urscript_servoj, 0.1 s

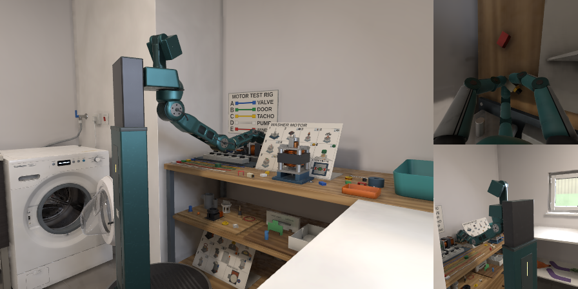R joints -9 54 49 -44 -36 -138, 820 27 41, 57 -19 -80, -78 19 -60, 9, tips 0 -8 148, 14 8 151, -13 8 152. Torso joints 494. Base. Camera -374 -1225 296, 50 86 -10, 87 -50 0
servoj([-0.1531, 0.9437, 0.8604, -0.7720, -0.6331, -2.4118])
rq_move(239)
set_thumb([0.000, -0.008, 0.148])
set_index([0.014, 0.008, 0.151])
set_middle([-0.013, 0.008, 0.152])
set_torso([0.494])
set_base([0.000, 0.000, 0.0000])

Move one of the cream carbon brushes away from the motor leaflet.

servoj([-0.1720, 1.0066, 0.8075, -0.8964, -0.6942, -2.3570])
rq_move(255)
set_thumb([0.000, -0.009, 0.148])
set_index([-0.002, 0.001, 0.143])
set_middle([0.003, 0.001, 0.143])
set_base([0.000, 0.000, -0.0001])
